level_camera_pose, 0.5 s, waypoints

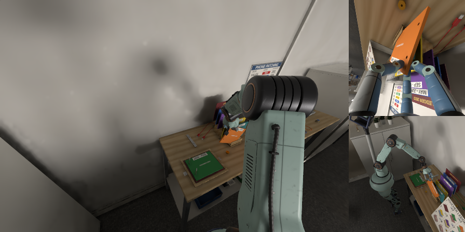R 391 519 618, 39 82 41, -50 -19 85, 1, tips 0 -14 145, 5 3 146, -5 3 146. Base. Camera 738, 0 57 82, 100 0 0
R598630405539582541450481585001t500500500i500500500m500500500 B500500500

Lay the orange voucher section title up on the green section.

R564605390507598519457486589039t500529480i466480464m533480465
